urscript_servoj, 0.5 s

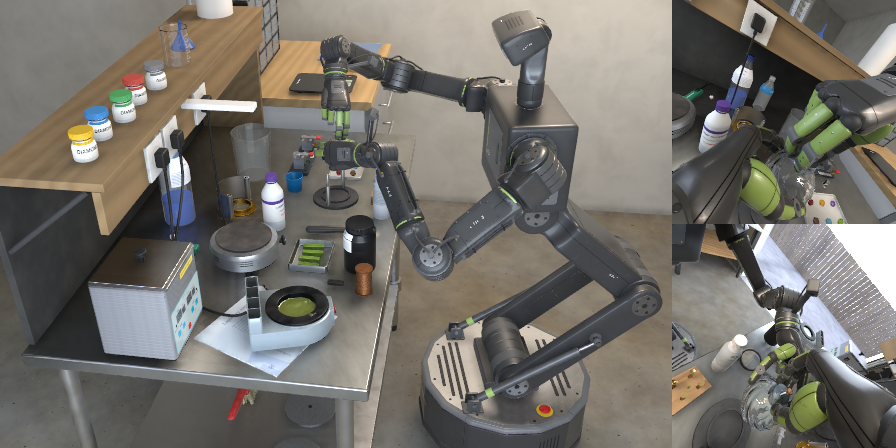R joints 91 34 -60 82 111 -89 -43, 497 -101 1026, 9 4 -100, -8 100 3, 25, tips 14 27 124, 24 66 125, 6 66 125, -9 41 58, -21 40 52. L joints 53 20 -45 111 43 -58 91, 504 -87 983, 0 -91 -42, -100 0 0, 72, tips 14 -1 124, 23 -86 126, 5 -88 126, -11 -43 56, -22 -41 51. Torso joints 299. Base. Camera 528 1748 1873, -1 -85 -52, -100 2 -2
servoj([1.5944, 0.5928, -1.0488, 1.4244, 1.9306, -1.5554, -0.7434]) # right
rq_move(190) # right
set_thumb([0.014, 0.027, 0.124]) # right
set_index([0.024, 0.066, 0.125]) # right
set_middle([0.006, 0.066, 0.125]) # right
set_ring([-0.009, 0.041, 0.058]) # right
set_little([-0.021, 0.040, 0.052]) # right
servoj([0.9289, 0.3479, -0.7915, 1.9459, 0.7421, -1.0205, 1.5941]) # left
rq_move(65) # left
set_thumb([0.014, -0.001, 0.124]) # left
set_index([0.023, -0.086, 0.126]) # left
set_middle([0.005, -0.088, 0.126]) # left
set_ring([-0.011, -0.043, 0.056]) # left
set_little([-0.022, -0.041, 0.051]) # left
set_torso([0.299])
set_base([0.000, 0.000, 0.0000])

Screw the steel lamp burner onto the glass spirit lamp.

servoj([1.6550, 0.7450, -1.1600, 1.8411, 1.4511, -1.3372, 0.4004]) # right
rq_move(231) # right
set_thumb([0.019, 0.059, 0.112]) # right
set_index([0.022, 0.049, 0.119]) # right
set_middle([0.006, 0.051, 0.118]) # right
set_ring([-0.010, 0.043, 0.056]) # right
set_little([-0.021, 0.041, 0.051]) # right
servoj([0.9284, 0.3477, -0.7917, 1.9461, 0.7417, -1.0200, 1.5950]) # left
rq_move(104) # left
set_thumb([0.018, -0.041, 0.119]) # left
set_index([0.020, -0.066, 0.124]) # left
set_middle([0.006, -0.067, 0.122]) # left
set_little([-0.022, -0.042, 0.051]) # left
set_base([0.000, 0.000, -0.0001])
